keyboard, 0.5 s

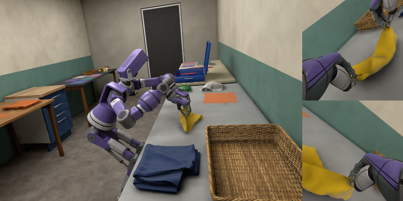R 159 494 1279, 10 99 -2, 98 -10 -19, 0, tips 15 44 122, 21 55 125, 4 53 124, -13 51 122. L 188 516 1511, 10 99 -3, -83 10 55, 0, tips 16 -44 122, 22 -58 125, 5 -57 124, -12 -54 122. Base. Camera 608, -3 28 96, 99 12 0

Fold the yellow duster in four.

R> a4 r55 w21 k1 e1 l4 L> d11 r67 w25 k2 q10 l4
